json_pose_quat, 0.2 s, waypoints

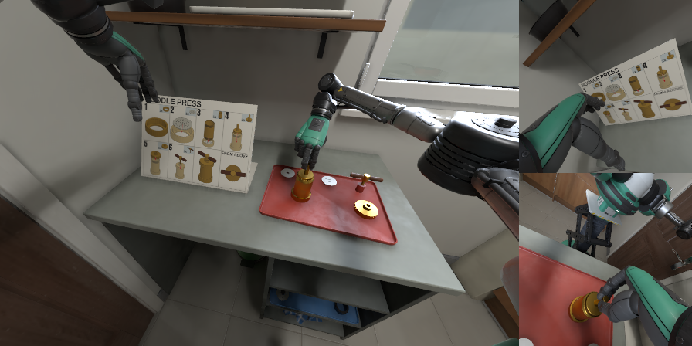R 546 -269 142, 1 2 -100, -75 66 1, 2, tips 14 38 124, 24 51 125, 6 59 125, -10 43 56, -22 41 51. L 589 138 318, 0 0 -100, -100 0 0, 96, tips 15 12 123, 21 -106 124, 4 -106 125, -13 -107 122, -28 -104 102. Base. Camera 162 -19 449, 75 -18 -63, -21 -98 4
{"right": {"position": [0.546, -0.269, 0.142], "rotation": [0.007, -0.409, 0.912, 0.006], "gripper": 0.002, "thumb": [0.014, 0.038, 0.124], "index": [0.024, 0.051, 0.125], "middle": [0.006, 0.059, 0.125], "ring": [-0.010, 0.043, 0.056], "little": [-0.022, 0.041, 0.051]}, "left": {"position": [0.589, 0.138, 0.318], "rotation": [0.000, 0.707, -0.707, 0.000], "gripper": 0.096, "thumb": [0.015, 0.012, 0.123], "index": [0.021, -0.106, 0.124], "middle": [0.004, -0.106, 0.125], "ring": [-0.013, -0.107, 0.122], "little": [-0.028, -0.104, 0.102]}, "base": [0.000, 0.000, 0.000]}

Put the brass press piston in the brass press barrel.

{"right": {"position": [0.546, -0.268, 0.134], "rotation": [0.006, -0.410, 0.912, -0.001], "gripper": 0.000, "thumb": [0.017, 0.057, 0.116], "index": [0.021, 0.042, 0.121], "middle": [0.005, 0.046, 0.119], "little": [-0.021, 0.041, 0.051]}, "base": [0.000, 0.000, 0.001]}
